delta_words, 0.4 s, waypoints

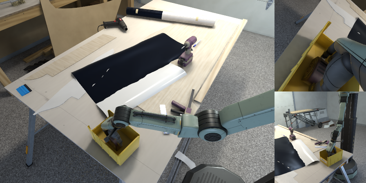R -122 829 432, 17 97 -15, -72 23 66, 57, tips 19 8 149, 20 113 152, 8 54 76, -14 51 67. Camera 892, 0 73 68, 100 0 0

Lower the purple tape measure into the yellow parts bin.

R right 1 down 2 tipaway 0 close 2i500501500m500500500r500500500
